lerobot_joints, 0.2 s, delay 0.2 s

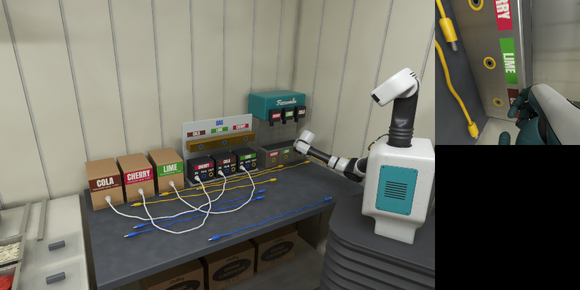R joints 24 45 80 -5 -73 3, 464 -677 95, -28 -64 -71, 91 -40 0, 12, tips 17 28 106, 18 66 108, 7 44 74, -10 40 66, -21 39 60. Torso joints 298. Base. Camera 75 1001 753, 49 -80 -35, -85 -52 0
{"j1.pos": 24.5, "j2.pos": 45.0, "j3.pos": 79.5, "j4.pos": -4.9, "j5.pos": -73.3, "j6.pos": 2.5, "grip.pos": 13, "thumb_x.pos": 17.4, "thumb_y.pos": 27.8, "thumb_z.pos": 106.4, "index_x.pos": 17.5, "index_y.pos": 66.1, "index_z.pos": 108.1, "middle_x.pos": 6.6, "middle_y.pos": 43.8, "middle_z.pos": 74.0, "ring_x.pos": -9.7, "ring_y.pos": 40.3, "ring_z.pos": 65.9, "little_x.pos": -21.1, "little_y.pos": 38.8, "little_z.pos": 59.6, "t1.pos": 297.5, "forward.pos": 0.0, "left.pos": 0.0, "turn_left.pos": 0.0}

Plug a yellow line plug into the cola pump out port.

{"j1.pos": 26.7, "j2.pos": 43.3, "j3.pos": 64.4, "j4.pos": -11.5, "j5.pos": -65.4, "j6.pos": 7.5, "grip.pos": 13, "thumb_x.pos": 17.3, "thumb_y.pos": 27.8, "thumb_z.pos": 106.4, "index_x.pos": 17.5, "index_y.pos": 66.0, "index_z.pos": 108.1, "middle_x.pos": 6.6, "middle_y.pos": 43.9, "middle_z.pos": 74.1, "ring_x.pos": -9.7, "ring_y.pos": 40.3, "ring_z.pos": 65.9, "little_x.pos": -20.9, "little_y.pos": 38.7, "little_z.pos": 59.6, "t1.pos": 297.5, "forward.pos": 0.1, "left.pos": 0.1, "turn_left.pos": 0.0}
